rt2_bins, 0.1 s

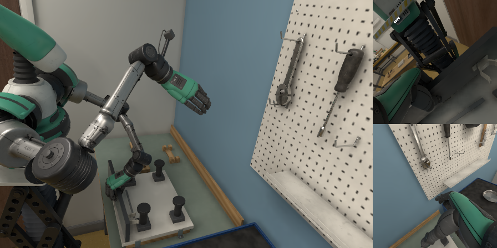R 535 -109 575, 34 66 -67, 82 -56 -13, 96, tips 15 -12 123, 21 106 124, 4 106 125, -13 107 122, -28 104 102. L 278 5 65, -1 2 -100, 99 17 -1, 9, tips 15 -28 124, 21 -53 126, 2 -52 125, -12 -50 122, -27 -48 109. Base. Camera 384 -870 852, 17 88 -44, 98 -13 11

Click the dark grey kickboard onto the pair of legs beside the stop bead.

0 128 128 128 128 128 128 0 128 128 128 128 128 128 128 128 128 128 128 128 128 128 128 128 128 128 127 128 127 255 128 128 128 128 128 128 128 128 128 128 128 128 128 128 128 128 128 128
